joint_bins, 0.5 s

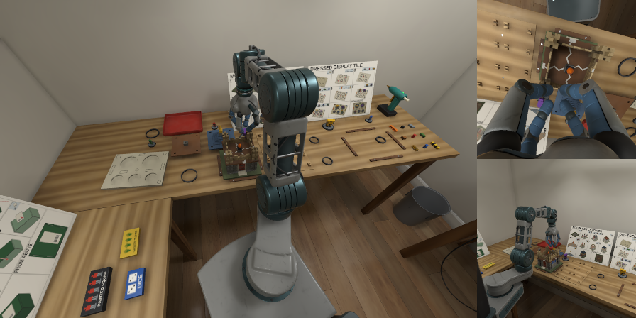R joints 37 -25 8 99 1 72 -53, 545 -176 191, 1 -1 -100, 76 65 0, 25, tips 0 -22 157, 21 0 157, 0 22 157, -22 0 157. Torso joints 537. Base. Camera 8 127 706, 57 -30 -76, -46 -89 0

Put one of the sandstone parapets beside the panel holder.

137 131 110 178 124 97 160 40 128 128 128 128 128 128 128 128 128 128 128 128 128 128 128 128
